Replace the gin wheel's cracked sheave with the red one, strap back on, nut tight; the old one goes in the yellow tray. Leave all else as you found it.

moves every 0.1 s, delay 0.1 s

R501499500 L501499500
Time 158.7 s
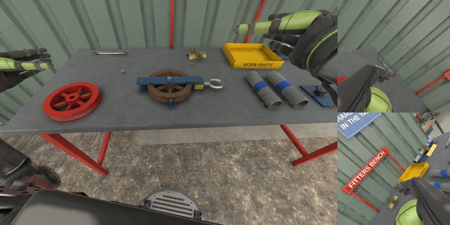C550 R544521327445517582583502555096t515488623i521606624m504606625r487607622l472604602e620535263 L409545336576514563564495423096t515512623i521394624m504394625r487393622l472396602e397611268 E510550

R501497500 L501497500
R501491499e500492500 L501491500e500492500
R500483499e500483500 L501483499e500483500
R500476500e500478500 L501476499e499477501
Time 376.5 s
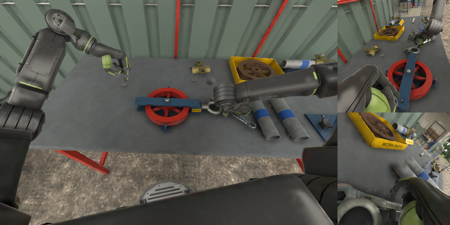C553 R570618335511599504591488539004t517532606i528559609m506545563r490542556l478542551e606540300 L456578345525588460416500446000t521456580i517452624m506456575r490460566l478461560e401568290 E490553

R499497500t503504497i492491494
R501498503t503501498i491494496m500500501r500500501l501500501
R504499507t504499499i493495497m500499503r500499502l501499502
R505500508t502500498i498494496m500499504r500499503l501499503
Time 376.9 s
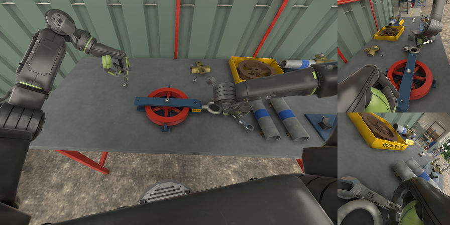C553 R571618336512599505591487539006t519532607i519560609m506545563r490543557l478542551e606540300 L456578345525588460416500446000t521456580i517452624m506456575r490460566l478461560e401568290 E490553

R505500508t500502498
R506500509500497500500
R507500511500495500500t499504498i501494497
R508499513501494500500t499504497i501493496
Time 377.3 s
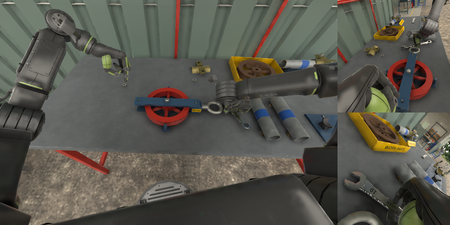C553 R573619340512599505590488541006t520531607i518560609m506544567r490542559l479541554e607540299 L456578345525588460416500446000t521456580i517452624m506456575r490460566l478461560e401568289 E490553

R508498514501493500500i501492496e507507493
R506498516501493501500t500505497i502491495e506507494
R503498517500493501500m500500499e503504497
R499497518501492500500t499506496i502490494r500500499e499504501
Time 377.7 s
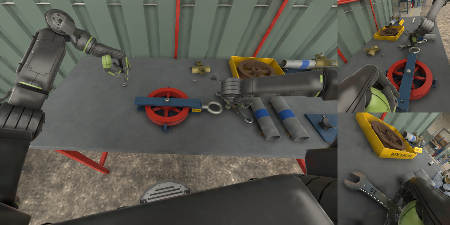C553 R577619349510599506585488551006t520531607i518560609m506544567r490542559l479541554e610542296 L455578345525588460416500446000t521456580i517452624m506456575r490460566l478461560e401568290 E490553

R495497519501491500500e499506502
R493497520501491500500t499507495i502489493m500501499r500500498l500500499e496504505
R493497519500492500500e495501506
R492497519500492500500t500508495i503487492m500501498r500501498l500501498
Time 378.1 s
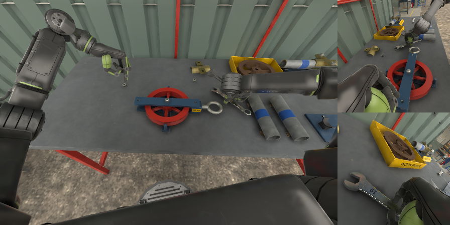C553 R574619357510599507578488562006t519532606i518560609m506545565r490542558l478541553e609544298 L456578345525588460416500446000t521456580i517452624m506456575r490460566l478461560e401568289 E490553

R492498519501492500500
R492497519501491500500
R492497519501491500500
R492497518501492500500
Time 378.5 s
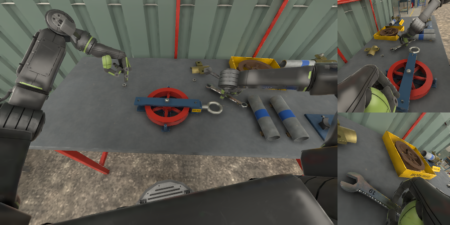C553 R571618366509599509569487571006t519532606i520560609m506545564r490543557l478542552e606544300 L456578345525588460416500446000t521456580i517452624m506456575r490460566l478461560e401569289 E490553

R493499516500493500500t499508495m500500499r500500499l500500499
R495502511500495501500
R497505505
R499506501
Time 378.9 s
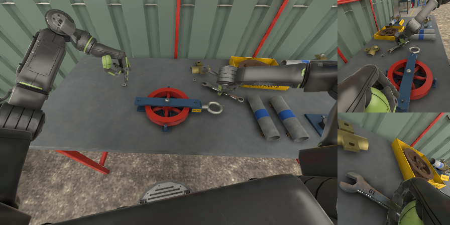C553 R569620371508599509564488576006t519532606i520560609m506545563r490543556l478542551e605544302 L456578345525588460416500446000t521456580i517452624m506456575r490460566l478461560e401569289 E490553

R499505499
R499503498
hold
hold
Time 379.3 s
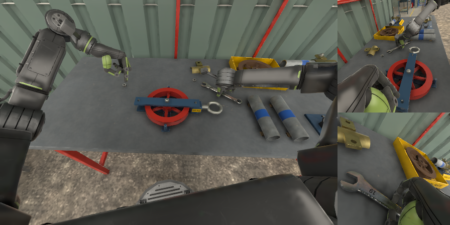C553 R569622371507599509564488576006t519532606i520560609m506545563r490543556l478542551e604545302 L456578345525588460416500446000t521456580i517452624m506456575r490460566l478461560e401569289 E490553

R500498499
hold
hold
R499497498
R500497497
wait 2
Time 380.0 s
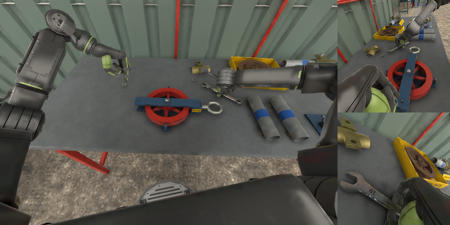C553 R569622371507599509564488576006t519532606i520560609m506545563r490543556l478542551e605545302 L456578345525588460416500446000t521456580i517452624m506456575r490460566l478461560e401569289 E490553

R499497499
hold
R499498499t500505499i500491495
Rt500501499i500498499
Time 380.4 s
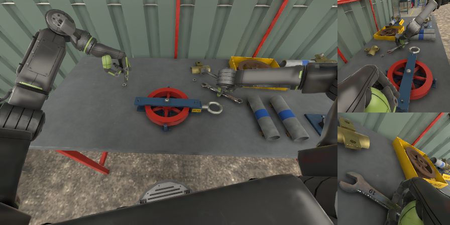C553 R569622371507599509564488576006t519532606i520560609m506545563r490543556l478542551e605545302 L456578345525588460416500446000t521456580i517452624m506456575r490460566l478461560e401569289 E490553

Rt500498500i500502500
Rt500496500i500504500
Rt500494500i500509499m500500501r500500501l500500501
Rt499493500i499509499m500499505r500500503l500498504
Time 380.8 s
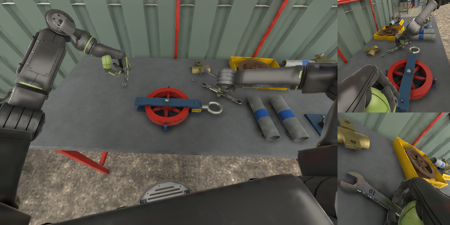C553 R569622371508599510564488576012t519528607i520565609m506545563r490543556l478542551e605545302 L456578345525588460416500446000t521456580i517452624m506456575r490460566l478461560e401569289 E490553

R499497499t498496500i498506499m500500506r500499504l500499503
R499490499m500500506r500498507l501498505
R499483498500498499500m500500506r500499504l501500503
R500482498500495499500i499500500m500499505r499501503l500500503
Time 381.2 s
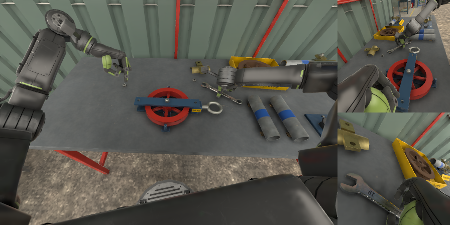C553 R569618371508599510563487577019t517524607i518571608m506545571r490541563l478540556e605544301 L456578345525588460416500446000t521456580i517452624m506456575r490460566l478461560e401569289 E490553

R500484499500492500500r500500502l500500502
R500486499500488501500r500500502
R499488499500485501500
R499489499501483500500r500499501l501500501e511495486
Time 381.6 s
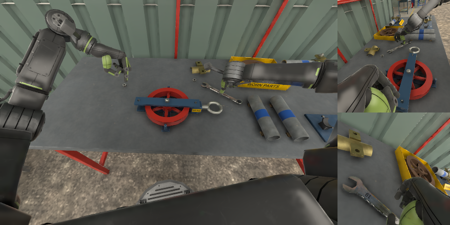C553 R569613371506599510552488585018t517524607i517571608m506544574r490541565l478540558e609542298 L456578345525588460416500446000t521456580i517452624m506456575r490460566l478461560e401569289 E490553

R500491499501485500500r500499501e510496487
R500494498500492500500e506500493
Rl500499501
hold
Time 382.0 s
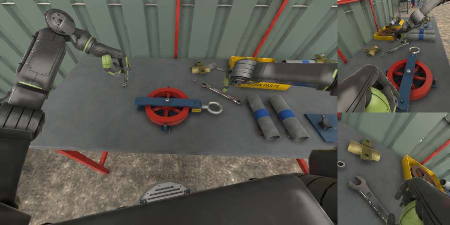C553 R569611371505599511537488592018t517524607i517571608m506544574r490540566l479539559e613542293 L456578346525588460416500446000t521456580i517452624m506456575r490460566l478461560e401569290 E490553

hold
R498502501500507500500
R496505502500514500500
R495506502500516500500
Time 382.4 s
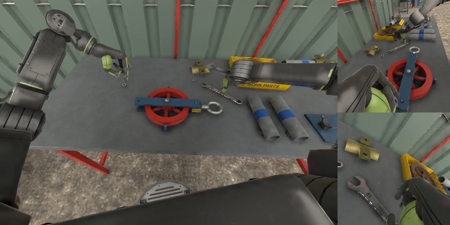C553 R569612372505599511543488589018t517524607i517571608m506544574r490540566l479539560e612542294 L455578345525588460416500446000t521456580i517452624m506456575r490460566l478461560e401569290 E490553

R496507502500516500500
R497508502500515500500
R497509501500512500500
R498511500
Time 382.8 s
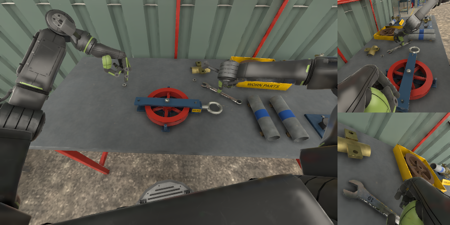C553 R567616373507599509564488576018t517524607i517571608m506544574r490540566l479539560e604543302 L456578345525588460416500446000t521456580i517452624m506456575r490460566l478461560e401569289 E490553

R499513499
R499511499
R499507499
R500504499
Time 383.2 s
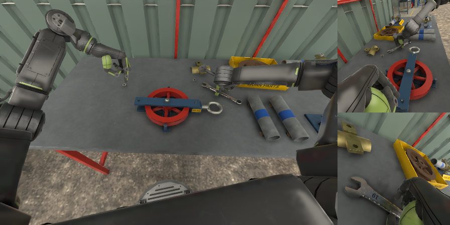C553 R567621373507599509564488576018t517524607i517571608m506544574r490540566l479539560e602545304 L456578345525588460416500446000t521456580i517452624m506456575r490460566l478461560e401569289 E490553

R500503499
R500502499
R499501499
R499500499
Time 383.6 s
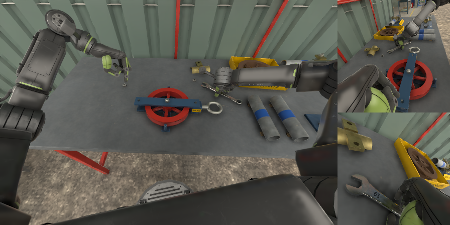C553 R567623373507599509564488576018t517524606i517571608m506544574r490540566l479539560e602545304 L456578345525588460416500446000t521456580i517452624m506456575r490460566l478461560e401569289 E490553

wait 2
R500501499
R500503499
R500503499500501499500
Rt501499501
hold
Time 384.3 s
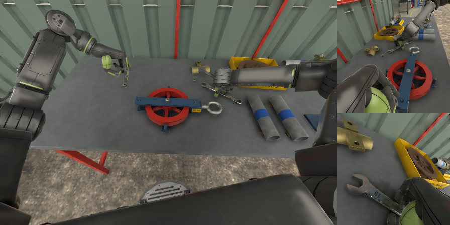C553 R567623373508599509565488575018t516525605i517571608m506544574r490540566l479539560e602546305 L456578346525588460416500446000t521456580i517452624m506456575r490460566l478461560e401569290 E490553

hold
R500505499t502505502i501494500
R500507499t501511501i501488500
Ri501488499
R502507499i500497499
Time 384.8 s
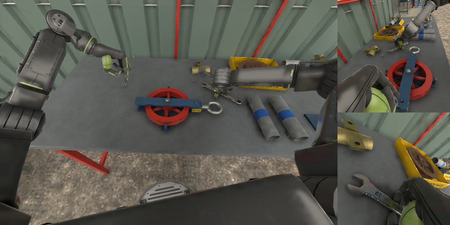C553 R567623374507599509565488575011t516528605i518565608m506544574r490540566l479539560e602546306 L456578346525588460416500446000t521456580i517452624m506456575r490460566l478461560e401569290 E490553

Rt502500501i501497498
Rt502503498i502490494m500500498r500500498l500501498
Rt503509496i504483491m500500497r500500497l501500497
Rt503512495i504483490m500500497l501501497
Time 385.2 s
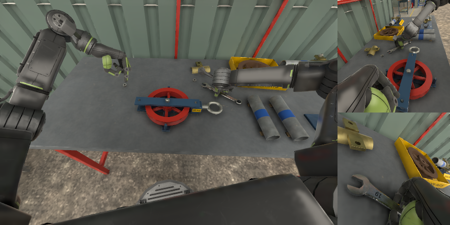C553 R567623374508599509565488575005t516532604i518561607m506544573r490540565l478539558e602546306 L456578346525588460416500446000t521456580i517452624m506456575r490460566l478461560e401569290 E490553

Rt503514495i504481491m500500497r500500497l501501497
R502505498500500500500m500500497r500500497
Rm500500497l500500498
Rt502513494m500500497r500500497l500500498
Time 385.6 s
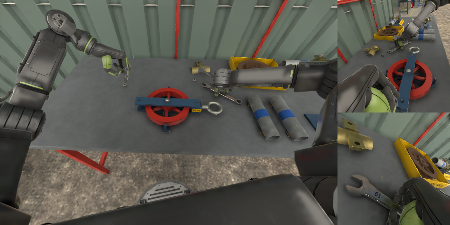C553 R567623374507599510565487575004t517533605i518560608m507544568r490540561l479540555e602546305 L456578346525588460416500446000t521456580i517452624m506456575r490460566l478461560e401569290 E490553

hold
Rt501512495i503483491m500500497r500501497l500501498
R502504498t501511495m500500497l500501498
R502502498i503484492
R501499499t501510495m500501498r499501499l500501499
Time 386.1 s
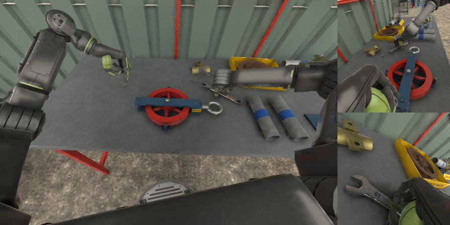C553 R567623374508599510565487575004t517533605i520560608m507544565r490541558l479541552e602546305 L456578346525588460416500446000t521456580i517452624m506456575r490460566l478461560e401569290 E490553

R501495499l500501499
R501490498i503485492r500501499
R500485498t501509495r500501499
R499483498t501508495i503486492r500502499
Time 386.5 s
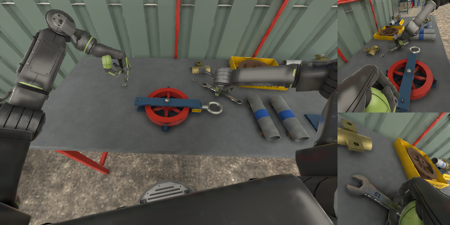C553 R567621373508599509565488575005t517532606i518560609m507545563r490542556l478542551e603544303 L456578345525588460416500446000t521456580i517452624m506456575r490460566l478461560e401569289 E490553

R499484499i503487492
R499489499t500507496i502488493
Rt500506496
R500498499
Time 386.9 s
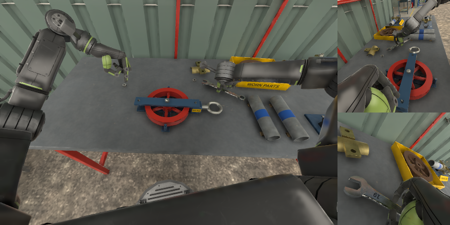C553 R567616373508599509565488575005t517532606i519560609m507545563r490543556l478542551e603543303 L456578345525588460416500446000t521456580i517452624m506456575r490460566l478461560e401569289 E490553

hold
R500497499i502489493
R499489499t500505496e500493499
R499481498
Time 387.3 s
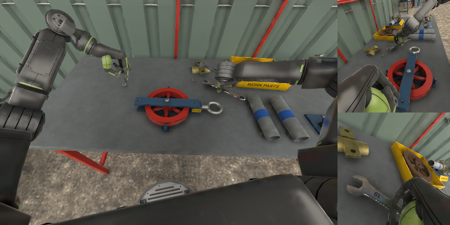C553 R567616373508599509565488575005t517532606i518560609m507545563r490543556l478542551e603543303 L456578345525588460416500446000t521456580i517452624m506456575r490460566l478461560e401569289 E490553

R499475498
R501474499
R504475500
R508476501
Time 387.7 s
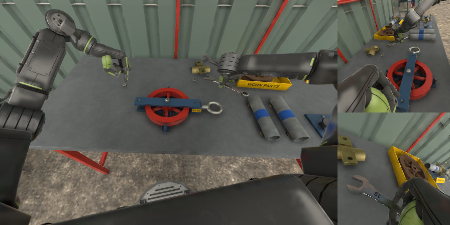C553 R568607373508599510565488575005t517532606i518560609m507545563r490543556l478542551e605539301 L456578345525588460416500446000t521456580i517452624m506456575r490460566l478461560e401569289 E490553

R518479503500501500500
R527483505500503500500
R532487507500503500500
R533489508500503500500
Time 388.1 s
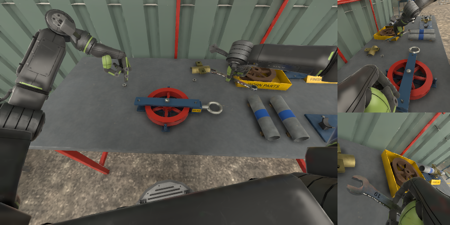C553 R577598375508599509567488573005t517532606i518560609m507545563r490543556l478542551e609538296 L456578345525588460416500446000t521456580i517452624m506456575r490460566l478461560e401569289 E490553

R534490507500503501500
R534490507500503501500e507499491
R533490507500503500500
R532490507500503500500
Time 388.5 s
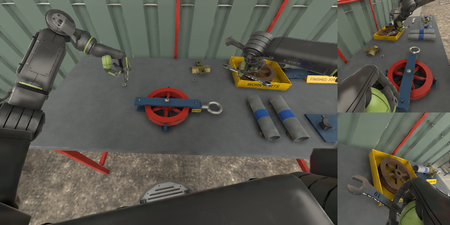C553 R590595378507599508570489571005t517532606i518560609m507545563r490543556l478542551e612538292 L455578345525588460416500446000t521456580i517452624m506456575r490460566l478461560e401569289 E490553

R529491506500503500500
R524492505
R513494502
R504496500500501500500
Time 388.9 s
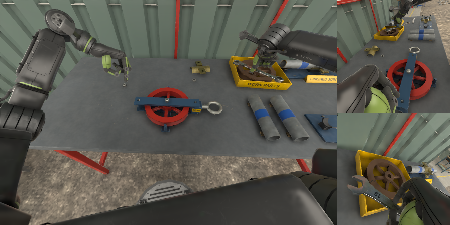C553 R604592382508599507573490568005t517532606i518560609m507545563r490543556l478542551e614538290 L455578345525588460416500446000t521456580i517452624m506456575r490460566l478461560e401568289 E490553

hold
hold
hold
hold
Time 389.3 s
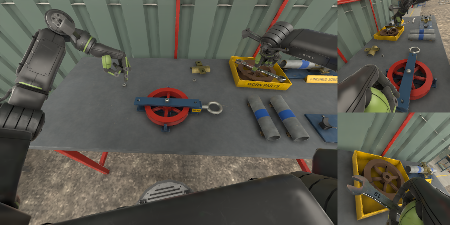C553 R604591382507599507573490567005t517532606i518560609m507545563r490543556l478542551e614538290 L455578345525588460416500446000t521456580i517452624m506456575r490460566l478461560e401568289 E490553

hold
R498498498
hold
Rt499505496
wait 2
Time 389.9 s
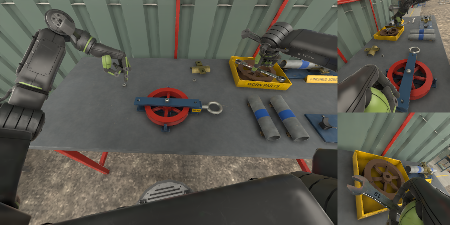C553 R604591382507599507573490567005t517532606i518561609m507545563r490543556l478542551e614538290 L455578345525588460416500446000t521456580i517452624m506456575r490460566l478461560e401568289 E490553

B501502503
B505507511
R498498499 B510514523
B516522535
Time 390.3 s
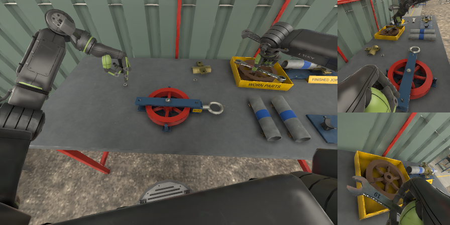C553 R604592382507599507573490567005t517533606i518561609m507545563r490543556l478542551e613538291 L455577345524588460416499447000t521456580i517452624m506456575r490460566l478461560e400568290 E490553

B520529546
B524536555
B527541563
B530545570
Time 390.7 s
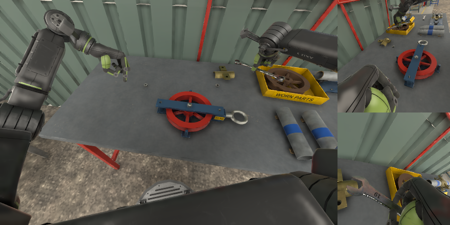C553 R603592382507599507573490567005t517533606i518561609m507545563r490543556l478542551e613538290 L454578346525588460416499446000t521456580i517452624m506456575r490460566l478461560e400568289 E490553

B531548575
B532550578
B532551578
B531550578
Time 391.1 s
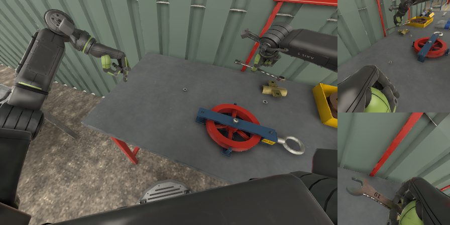C554 R603592382507599507573490567005t517533606i518561609m507545563r490543556l478542551e613538290 L455578345525588460416500446000t521456580i517452624m506456575r490460566l478461560e400568289 E490553

B530548574
B529544569
R501498497501500500500 B526540562
B523534554
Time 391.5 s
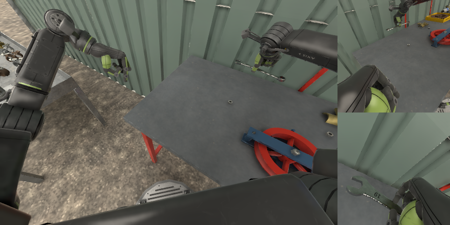C554 R604591381508599507573490567005t517533606i518561609m507545563r490543556l478542551e611538293 L456578345525588460416500446000t521456580i517452624m506456575r490460566l478461560e398569287 E490553

B518527543
Rt499505497i503488493 B514521533
B509513521
B505506509
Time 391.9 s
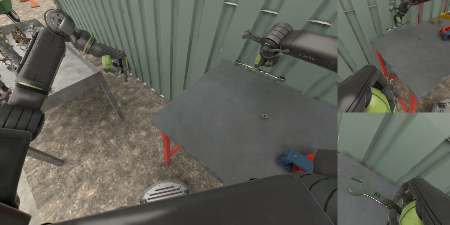C554 R605591381508599507573489567005t517532606i519561609m507545563r490543556l478542551e616538289 L456578345525588460416500446000t521456580i517452624m506456575r490460566l478461560e402569288 E490553

hold
hold
hold
hold
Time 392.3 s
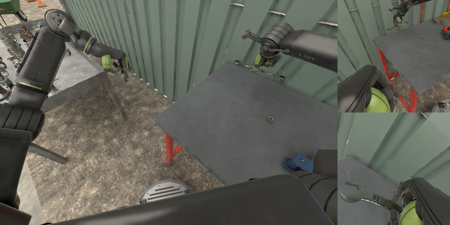C553 R604592381507599508573489567005t516533606i521560609m507545563r490543556l478542551e614538290 L455578345525588460416500446000t521456580i517452624m506456575r490460566l478461560e400568289 E490553

R497497500
hold
hold
Ri499489493
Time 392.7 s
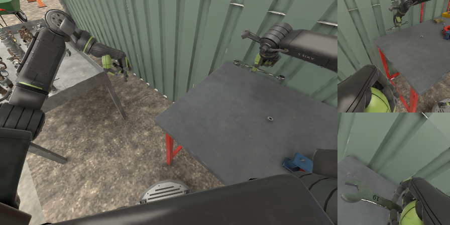C553 R604592382508599508573489567005t516533606i521560609m507545563r490543556l478542551e614538290 L455578345525588460416500446000t521456580i517452624m506456575r490460566l478461560e401568289 E490553

hold
R500498499
R506503503
R515509507
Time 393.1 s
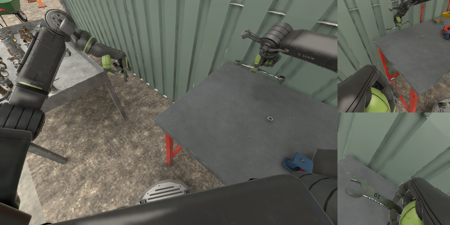C553 R604592382508599508573489567005t516533606i518561609m507545563r490543556l478542551e614538290 L455578345525588460416500446000t521456580i517452624m506456575r490460566l478461560e401568289 E490553

R522514511
R525516513
R526516513
R526516513
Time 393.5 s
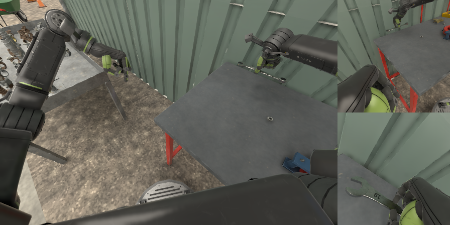C553 R614599387508599507573490567005t516533606i518561609m507545563r490543556l478542551e613541292 L455578345525588460416500446000t521456580i517452624m506456575r490460566l478461560e401568289 E490553

R526516513501501500500
R526516513
R525516513
R523517512
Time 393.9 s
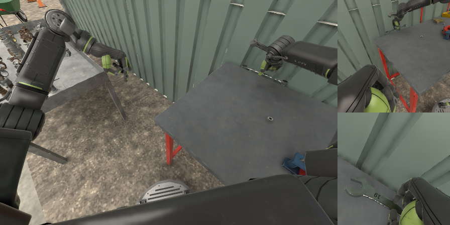C553 R626607393508599507574490567005t516533606i518561609m507545563r490543556l478542551e609546297 L455578345525588460416500446000t521456580i517452624m506456575r490460566l478461560e401568289 E490553

R516517508
R508517504
R503517501
R500517499
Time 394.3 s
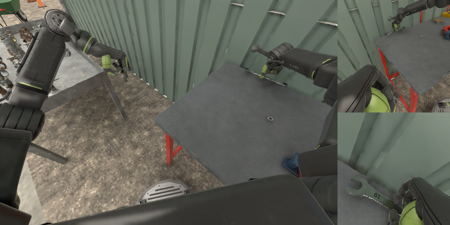C553 R632614397508599507573490567005t516533606i518561609m507545563r490543556l478542551e606549301 L455578345525588460416500446000t521456580i517452624m506456575r490460566l478461560e401568289 E490553

R499513498
R499508498
R499506498
R499506498
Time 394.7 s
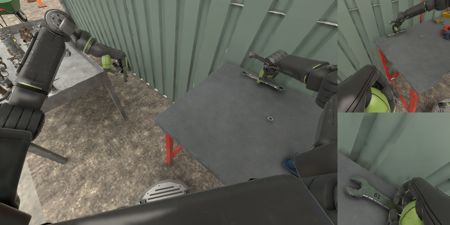C553 R632622397508599507573489567005t516533606i518561609m507545563r490543556l478542551e604553302 L455578345525588460416500446000t521456580i517452624m506456575r490460566l478461560e401568289 E490553

hold
R499503498t501506496i503487493
Rt501507496
Ri503486493
